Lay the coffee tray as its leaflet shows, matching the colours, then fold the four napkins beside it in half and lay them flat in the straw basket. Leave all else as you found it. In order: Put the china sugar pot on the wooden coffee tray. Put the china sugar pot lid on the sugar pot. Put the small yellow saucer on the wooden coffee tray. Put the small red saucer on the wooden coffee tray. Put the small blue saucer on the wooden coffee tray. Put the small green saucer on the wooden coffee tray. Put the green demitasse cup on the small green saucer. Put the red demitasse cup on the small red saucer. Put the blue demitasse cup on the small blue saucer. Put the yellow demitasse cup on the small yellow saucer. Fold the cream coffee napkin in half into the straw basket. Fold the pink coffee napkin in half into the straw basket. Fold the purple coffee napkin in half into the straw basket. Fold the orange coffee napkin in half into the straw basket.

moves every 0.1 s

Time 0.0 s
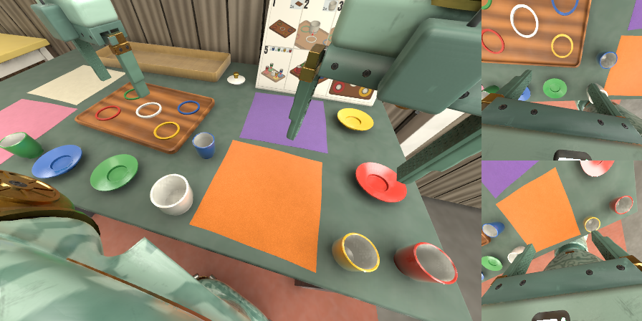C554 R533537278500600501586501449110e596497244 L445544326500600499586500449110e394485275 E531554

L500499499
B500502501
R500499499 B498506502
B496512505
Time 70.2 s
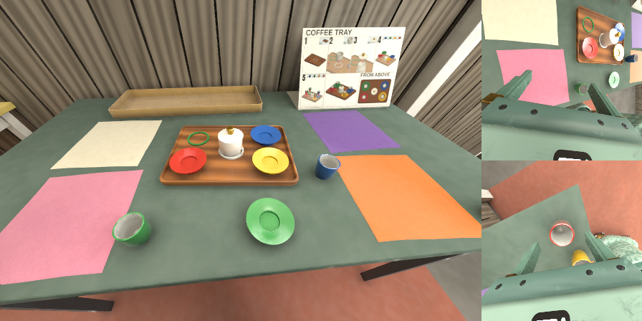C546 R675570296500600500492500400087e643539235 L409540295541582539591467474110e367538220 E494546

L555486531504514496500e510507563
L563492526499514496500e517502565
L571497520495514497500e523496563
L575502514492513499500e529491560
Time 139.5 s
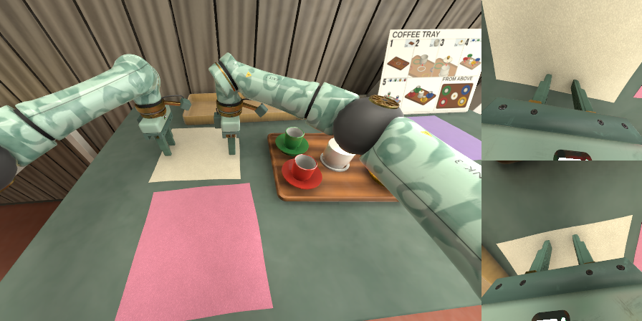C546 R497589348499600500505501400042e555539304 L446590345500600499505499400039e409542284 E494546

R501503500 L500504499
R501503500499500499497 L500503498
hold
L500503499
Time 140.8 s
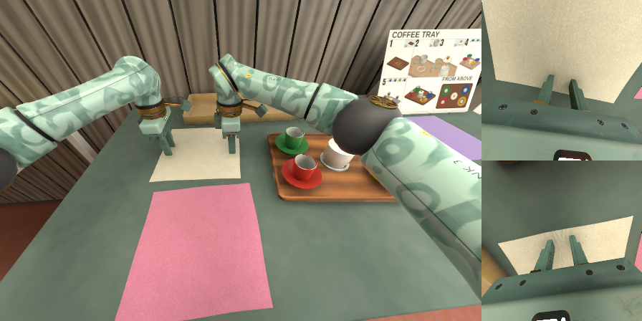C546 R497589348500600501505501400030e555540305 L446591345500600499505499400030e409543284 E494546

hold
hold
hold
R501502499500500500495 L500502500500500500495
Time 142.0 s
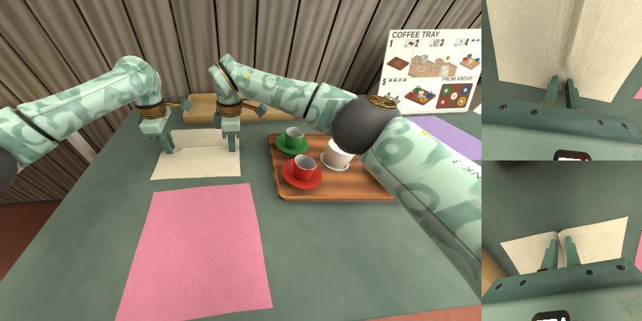C546 R497589348500600500505500400015e555539305 L446591345500600499505499400016e409543284 E494546

hold
R501502499499500500495 L500502500500500500495
hold
R500502499500500500497 L500502499500500500497
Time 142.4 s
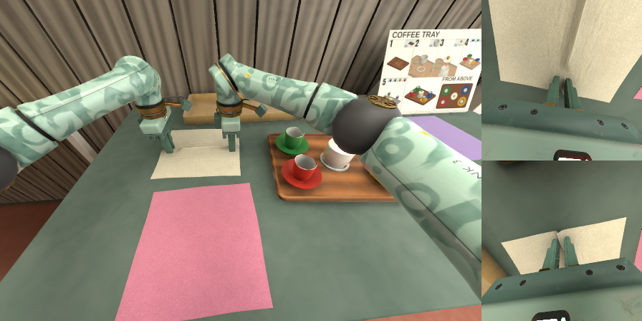C546 R497589348500600500506500400011e555539305 L446591345500600499505499400011e409543284 E494546

hold
R501502499500500500504 L499502499500500500503
hold
hold
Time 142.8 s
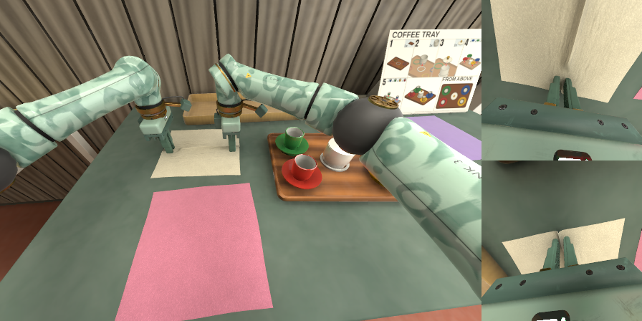C546 R497589348500600501506501400009e555540305 L446591345500600500505500400010e409543284 E494546

R500502500499501500497 L499502500499500500497
hold
R501502500500500499497 L500502499500500500497
hold
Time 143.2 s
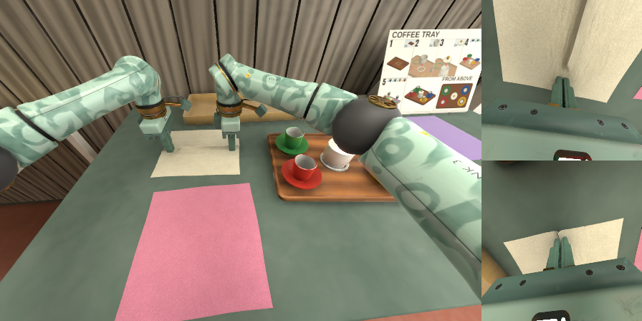C546 R497589348500600500505500400002e555539305 L446591345501600499506499400002e409543284 E494546

R501502500500500500500
hold
hold
R500494500500500500505 L499494499499500501505
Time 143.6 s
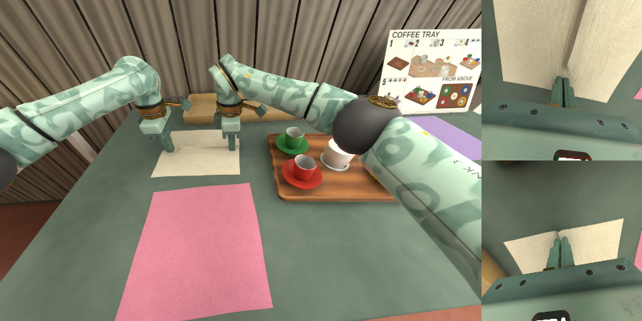C546 R497589348500600500505500400002e555539305 L446591345501600499506499400002e409543284 E494546

R500486500e498495500 L499486499
R501477499 L500477499500501500500
R501472499 L500472499
R500469500 L500469499
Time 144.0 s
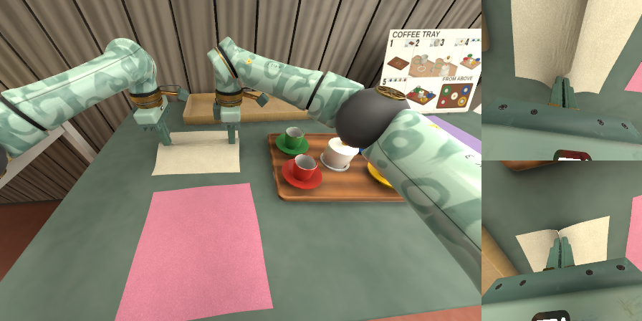C546 R497582348500600500505500400002e555535304 L446583345500600499505499400002e409538284 E494546

R500468500500501499500 L500469500500500501500
R501468501 L501468501
R502468503 L502469502501500501500
R503470508503500501500 L503471507504500501500
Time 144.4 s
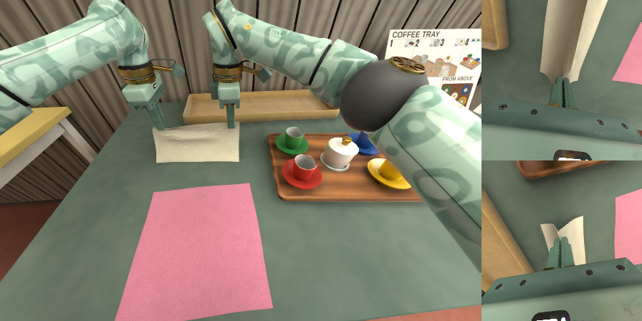C546 R497566349500600500505500400002e551525302 L446568346500600500505500400002e412529285 E494546

R504472515507499501500 L504473513507500501500
R506476521511498501500 L507476518511499501500
R508480525514498501500 L508479522515498501500
R508483526515498501500 L509482523515498501500
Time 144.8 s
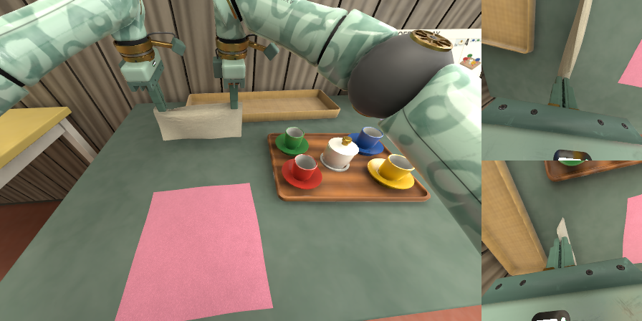C546 R500555358498599515507515401002e552520301 L449557354498599515506515401002e416525286 E494546

R507485525513498501500 L508485521513499501500
R506487521511499501500 L507487518512499501500
R505489518510499500500 L506489516510499500500
R505491514508499500500 L505491513508499500500
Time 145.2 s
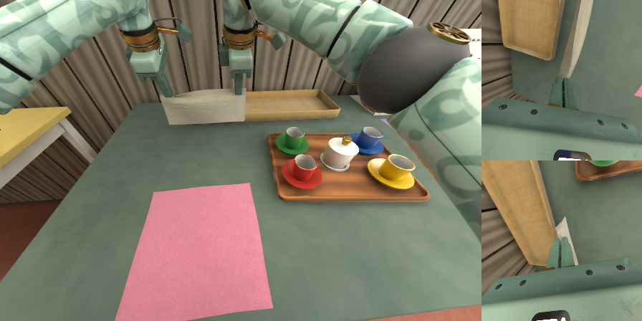C546 R503550368497595532509532406002e554518301 L452551362497595531508531405002e419524287 E494546

R504493510506499501500 L504494509506499500500
R502496505 L502496505504499500500
R500498501501500500500
hold
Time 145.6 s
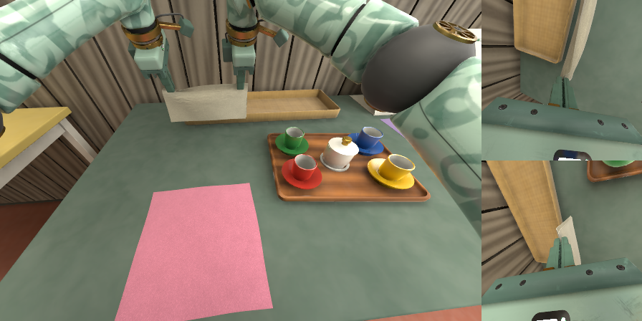C546 R504548371496593537509537408002e555518301 L453550365496593537509537408002e420524287 E494546

R500499499
hold
hold
hold
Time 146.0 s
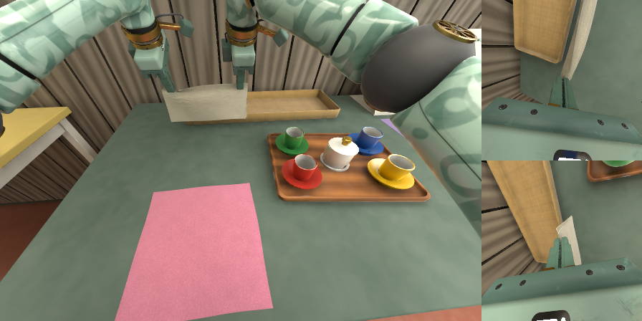C546 R504548371496593537509537408002e555518301 L453550365496593537509537408002e420524287 E494546

hold
hold
hold
hold
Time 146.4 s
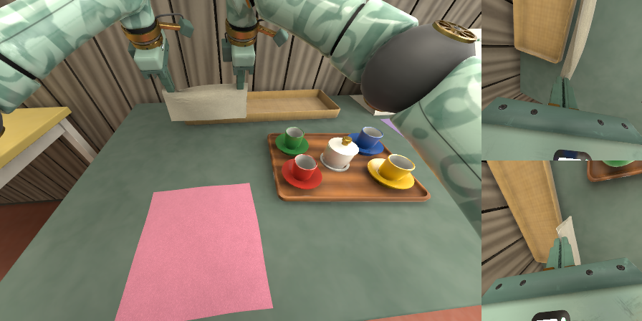C546 R504548371496593537509537408002e555518301 L453550365496593537509537408002e420524287 E494546

hold
hold
hold
R501500505504500500500 L501499505503500501500
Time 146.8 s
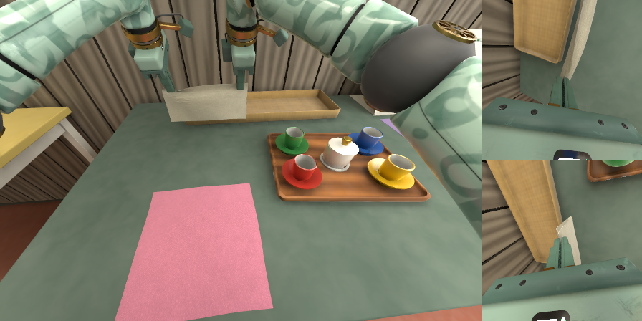C546 R504548371496593537509537408002e555518301 L453550365496593537509537408002e420524287 E494546

R502500512507500500500 L502500512507500501500
R503500518509500501500e504510503 L503500517510500501500
R503500521512500502500 L503500521512500501500
R504500524513500502500 L504499524513500501500
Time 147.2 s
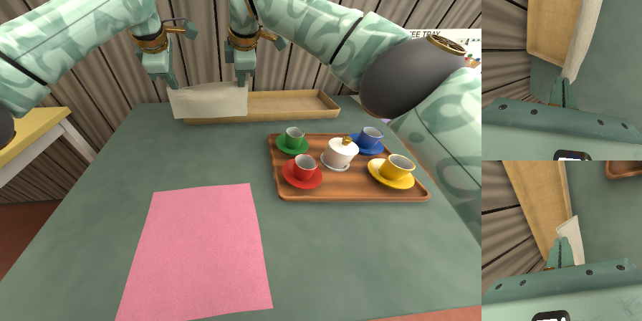C546 R505548378495587549508549413002e557522302 L454550373495587549508549413002e421526288 E494546

R504499525514500501500 L504499525514500501500
R503500524514500501500e507506502 L504499524515500501500
R503500524514500501500 L504499524515500501500
R504499525514500502500 L504499525514500501500
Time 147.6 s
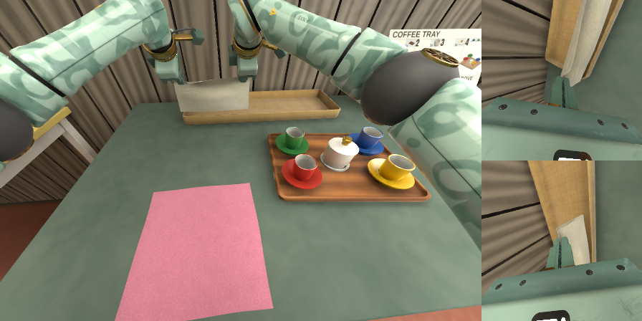C546 R506548389494575566507566425002e560525303 L456550384493575565507566425002e423530289 E494546

R504500525514500502500e505507502 L504499525514500501500
R504499525514499501500e504506501 L504500524514500502500
R504499524514499501500e503507501 L505499524515501502500
R504500524514500502500e501507501 L504498524515500501500
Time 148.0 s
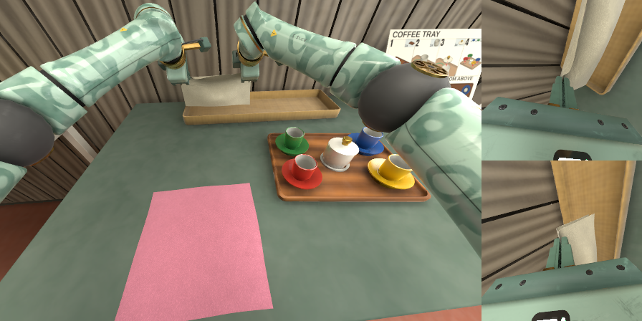C546 R508549401492560580506580440002e561528304 L458550395492560579505580440002e427533291 E494546

R504500524514500502500e499507501 L504500524514500501500
R503501522514500502500e498508501 L504502522514500501500
R503504520514500501500e496509501 L503504520514500501500
R502509519512500501500e492511501 L502509519513500501500
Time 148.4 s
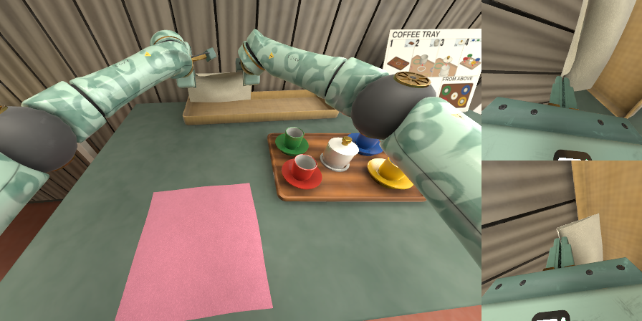C546 R510549410491544589504590456002e559532304 L459551404491545589504589455002e432537292 E494546

R501513518511500501500e488513500 L502513518511500501500
R501514515509500501500e488513499 L501514514509500500500
R500513511507500501500e487512498 L501513510508500500500
R500511508506500501500e489511499 L500512508506500501500
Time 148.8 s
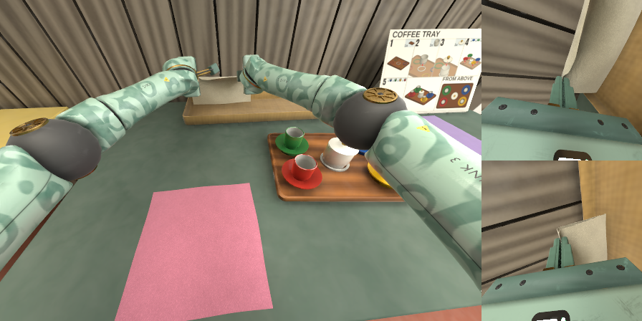C546 R510556418491530595503595470002e554537304 L460558412491530595503595470002e438543293 E494546

R500508505505500500500e491509499 L500509506505500501500
R500503502e494505499 L500504502
hold
hold
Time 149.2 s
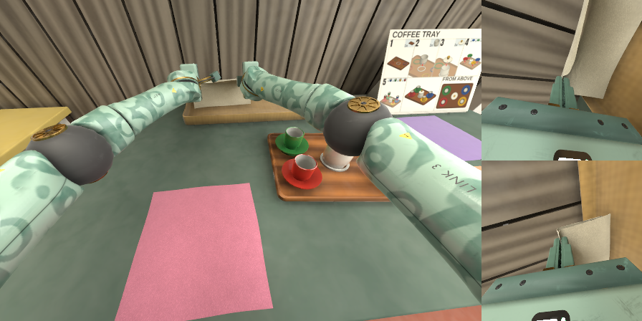C546 R510558420491526596503597475002e551540304 L460560414491526596502597474002e440545293 E494546

hold
hold
hold
L500498499
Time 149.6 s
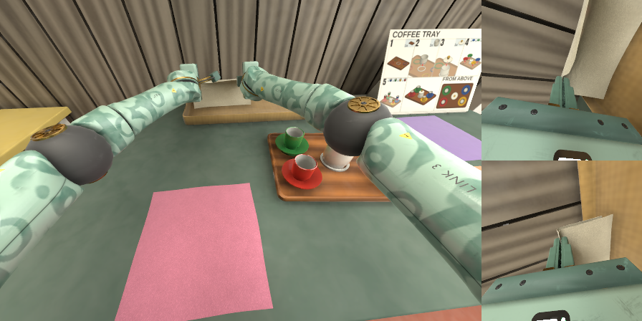C546 R510558420491526596503597475002e551540304 L460560414491526596502597474002e440545293 E494546

hold
L499498499
hold
hold
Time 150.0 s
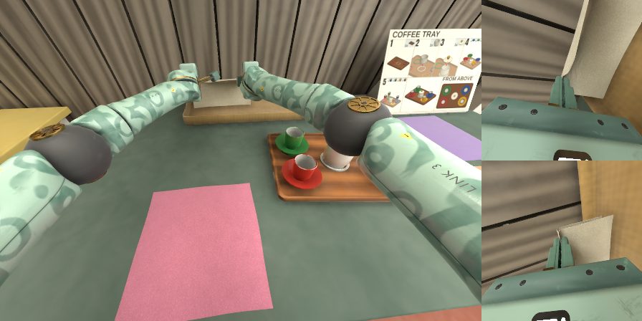C546 R510558420491526596503597474002e551540304 L459560414491526596502597474002e440545293 E494546

hold
hold
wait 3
L501498499
hold
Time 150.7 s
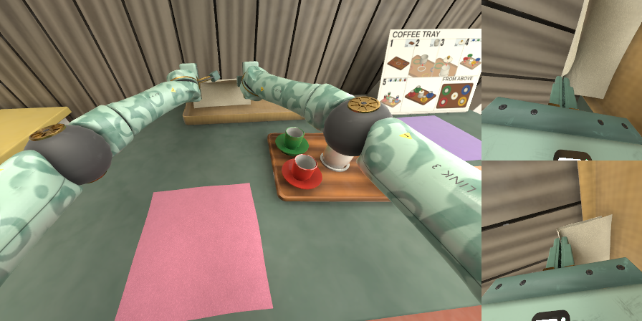C546 R510558420491526596503597474002e551540304 L459560414491526596502597474002e440545293 E494546

Re506500503 Le495502502
hold
Re506500503 Le494504502
hold
